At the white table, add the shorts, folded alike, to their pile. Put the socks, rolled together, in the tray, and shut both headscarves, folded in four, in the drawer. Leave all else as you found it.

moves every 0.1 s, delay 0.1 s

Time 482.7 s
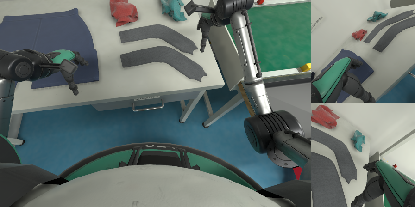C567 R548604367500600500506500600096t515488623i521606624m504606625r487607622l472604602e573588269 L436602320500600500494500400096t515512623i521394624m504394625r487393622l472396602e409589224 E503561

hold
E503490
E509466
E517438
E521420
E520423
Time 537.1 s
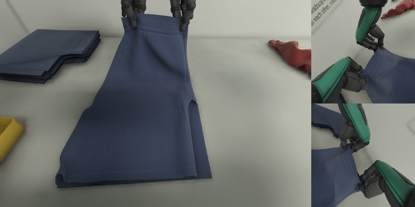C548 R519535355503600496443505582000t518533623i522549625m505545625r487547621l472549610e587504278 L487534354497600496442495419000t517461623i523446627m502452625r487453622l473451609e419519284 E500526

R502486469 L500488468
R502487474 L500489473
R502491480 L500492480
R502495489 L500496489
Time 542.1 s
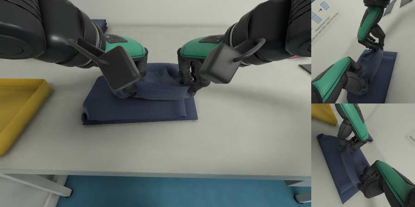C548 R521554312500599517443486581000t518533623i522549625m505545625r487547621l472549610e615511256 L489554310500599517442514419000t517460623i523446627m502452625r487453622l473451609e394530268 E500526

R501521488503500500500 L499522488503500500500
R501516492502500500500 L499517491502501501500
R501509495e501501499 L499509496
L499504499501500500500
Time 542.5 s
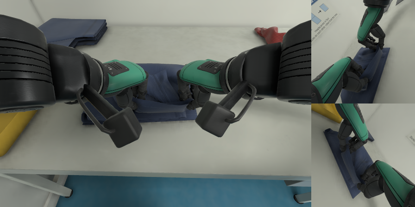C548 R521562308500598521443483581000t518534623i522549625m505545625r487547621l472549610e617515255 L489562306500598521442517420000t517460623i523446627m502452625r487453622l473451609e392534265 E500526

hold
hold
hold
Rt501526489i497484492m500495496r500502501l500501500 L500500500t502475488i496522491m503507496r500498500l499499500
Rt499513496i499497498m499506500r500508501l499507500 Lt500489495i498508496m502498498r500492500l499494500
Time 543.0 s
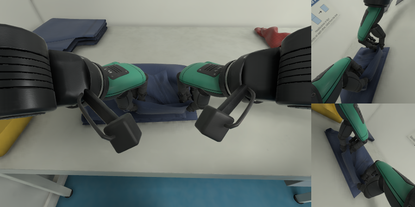C548 R521563308500598521443483581000t518534623i522549625m505545625r487547621l472549610e617515255 L489562306501598522442518420000t517460623i523446627m502452625r487453622l473451609e391534265 E500526

Rt498498500i499512501m500516501r498520502l500516500 Lt498507500i498492499m500489500r499480502l499485501
Rt497492501i500516500m500521502r500521501l500519500 Lt498513501i499487500m500486500r500485500l500482501
Rt497489502i499517500m501517500r501513500l501513500 Lt498514502i499485499m501486500r501492499l500488500
Rt498492501i499511499m500509499r501504499l501507499 Lt499510501i499490498m501489500r501495499l501494499
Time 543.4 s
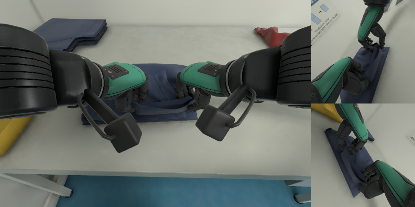C548 R521562308500598521443483581017t516530624i521561626m504563626r486566623l472566610e617515254 L489562306500598521442518420015t515469624i521437626m503440625r487436622l472435610e391534265 E500526

Rt499498501i499504500m500502500 Lt500503500i500497499m500494500l501497499
Rr500500499l500501500 Li500501500
Ri500499500 Lt500499500
Rm500499500 Li500501500m500501500
hold
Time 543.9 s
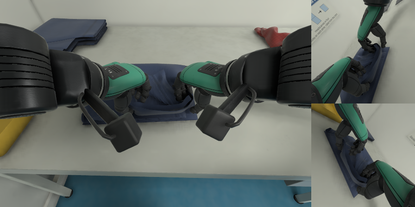C548 R521562308500598521443483581026t514526625i520567625m504568626r487568621l472570609e617515254 L489562306500598521442518420026t515474624i521433625m504433625r488432622l473430609e391534265 E500526

hold
R500500496498500500500 L499500495497500500500
R500500491495500500500 L499500490494500500500
R500500485491500500500 L499500485490500501500
R501500482488500500500 L499499481488500501500
R502498482488500500500 L498497482488500500500e499492500
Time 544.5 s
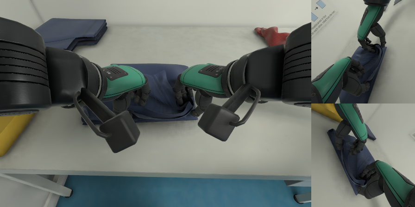C548 R521563304500599515443488581026t514526625i520567625m504567626r487568621l472570609e617514254 L489563302500599514442511419026t515474624i521433625m504433625r488432622l473430609e391534265 E500526

R503494484489500500500 L496493485490500500500
R503488488 L495486490494500500500
R505482494 L494480494
R508480499500499500500e504495490 L491480501500502500500
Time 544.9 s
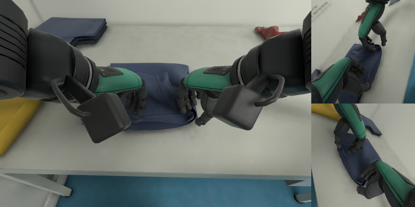C549 R522560297500600501443499582026t514526625i520567625m504567626r487568621l472570609e618513252 L488560295500600501442500418026t515474624i521433625m504433625r488432622l473430609e391530265 E500526

R511481504500498500500e504495489 L487483506500503500500
R513484507499496500500 L485486510500504500500
R515486509499495500500 L484486511500504500500
R516487510500495500500 L484488512499505500500
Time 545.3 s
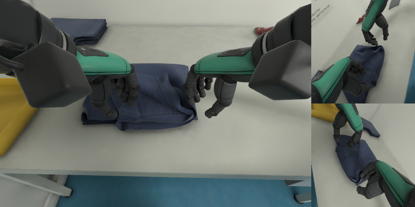C548 R526553298500600500441500581026t514526625i520567625m504567626r487568621l472570609e620512248 L483553297500600501439501421026t515474624i521433625m504433625r488432622l473430609e388529261 E500526

R516487511500495500500 L484487512499505500500
R515487510500495500500 L484487512500505501500
R515486510500495500500 L483487511500504501500
R516486510500495500500 L483487511500504500500
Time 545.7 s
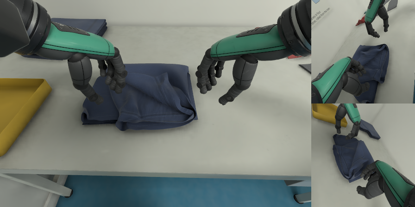C548 R532548302500600500435500576026t514526625i520567625m504567626r487568621l472570609e622514245 L477548302500600500434500425026t515474624i521433625m504433625r488432622l473430609e385528257 E500526

R515487510500496500500 L484487511500505500500
R512489508500497500500 L487489510500504500500
R509492506500497500500 L491492507500503500500
R505495503 L495496503
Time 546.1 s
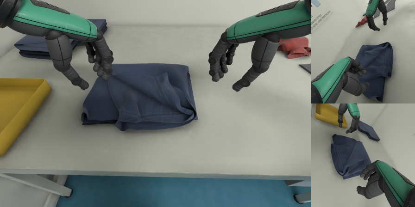C548 R538543306500600500431500572026t514526625i520567625m504567626r487568621l472570609e623515243 L470543307500600500430500429026t515474624i521433625m504433625r488432622l473430609e384528255 E500526

hold
hold
hold
R501500501500501500500 L505500503500499500500t500503500i500497500m500497500r500497500l500497500
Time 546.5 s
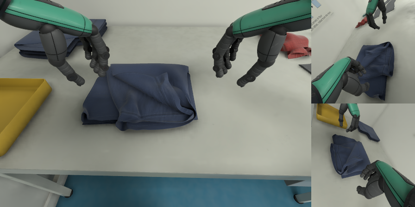C548 R539542307500600500430500571026t514526625i520567625m504567626r487568621l472570609e623515243 L469542307500600500429500430026t515474624i521433625m504433625r488432622l473430609e383528255 E500526

R503500502500502500500 L511501507500498500500t500508500i500492500m500491500r500492500l500491500
R504500504500503500500 L518503511500497500500t500512500i500488500m500487500r500489500l500487500
R505500505500504500500 L523504514500497500500r500490500
R506500505500504499500 L525505515500496500500
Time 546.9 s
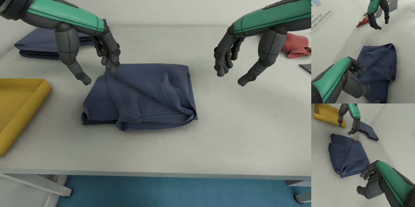C548 R540542308499600500432500573026t514526625i520567625m504567626r487568621l472570609e623515243 L474543311500600500431500428045t515483624i521423626m504423625r488423622l473420609e386528259 E500526

R506500505501504499500 L526505516501496500500i500498500
R506500505501504500500 L526505516501496500500e520496521
R505499505500504500500 L525504516501496500500
R506499505500504500500 L525504516500495500500
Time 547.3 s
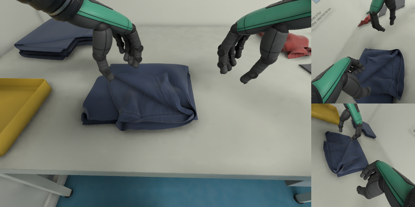C548 R543542310500600500436500577026t514526625i520567625m504567626r487568621l472570609e623515242 L484545317500600500435500424051t515486624i521420625m504420625r488419622l473417609e394528268 E500526

R505500505500504500500 L525505515500496500500
R506500506500505500500 L526504515501496500500
R506500506500504500500 L525504515501496500500
R505499505500504500500 L524506515501496499500
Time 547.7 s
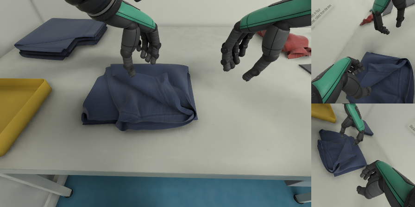C548 R545542313500600500441500581026t514526625i520567625m504567626r487568621l472570609e623516242 L495547323500600500439500421052t515486624i521420625m504420625r488419622l473417609e403527276 E500526

R505499505500504500500 L523510516
R505499505500504500500 L521514516500499500500
R506500505500504500500 L518517515500499500500
R506500505500505500500 L512522510
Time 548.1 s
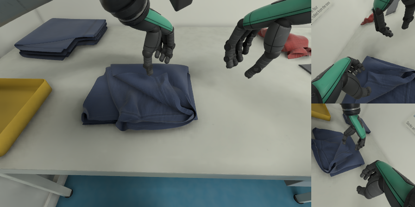C548 R547542315500600500445500584026t514526625i520567625m504567626r487568621l472570609e623516242 L503552330499600500442499419052t515486624i521420625m504420625r488419622l473417609e412528282 E500526

R505500505500504500500 L506524505e502508501
R504499504501503500500 L502522502e498507499
R503499503501502500500 L500516501
R502499501500502500500 L500510499
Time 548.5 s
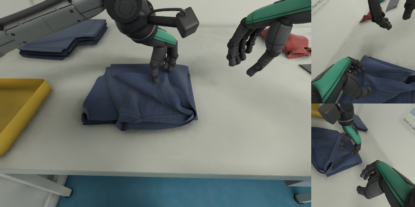C548 R549542317500600500450500586026t514526625i520567625m504567626r487568621l472570609e624516242 L506560332500600500442500418052t515486624i521420625m504420625r488419622l473417609e415531283 E500526

hold
hold
L500499500
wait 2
L500501500t500497500i500503500m500503500r500503500l500502500
L500504500t500494500i500505500m500505500r500505500l500505500
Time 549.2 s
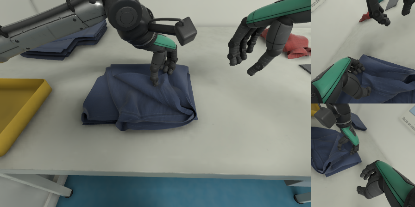C548 R549542317500600500451500587026t514526625i520567625m504567626r487568621l472570609e624516242 L506562332500600500442500418051t515486624i521420625m504420625r488419622l473417609e414532282 E500526

Li500505500r500505500
Lt500495500i500505500m500505500r500505500l499505500
Lt500496500i500505500m500505500r500505500l499505500
Lt500496500i500505500m500505500r500505500l500505500
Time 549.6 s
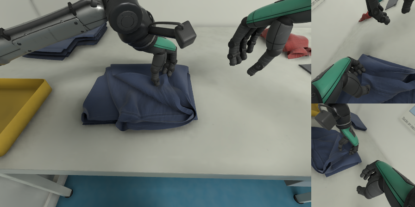C548 R549542317500600500451500587026t514526625i520567625m504567626r487568621l472570609e624516242 L506564332500600500442500418039t515480624i521426625m504426625r488425622l472423609e414532282 E500526

Lt500496500i500505500m500505500r500505500l500505500
Lt500496500i500506500m500505500r500505500l500505500
Lt500496500i500506500m500505500r500505500l500505500
Lt500495500i500506500m500505500r500506500l500505500
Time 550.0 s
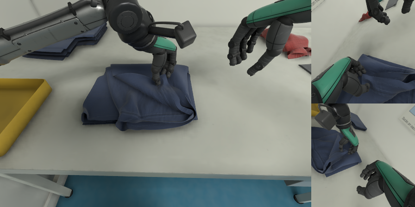C548 R549542317500600500451500587026t514526625i520567625m504567626r487568621l472570609e624516242 L506563332500600500442500418028t515476625i521433626m504432625r488432622l472429609e414532282 E500526

Lt500495500i500506500m500505500r500505500l500505500
Lt500495500i500506500m500505500r500506500l500505500
Lt500495500i500506500m500505500r500506500l500505500
Lt500495500i500506500m500505500r500506500l500505500
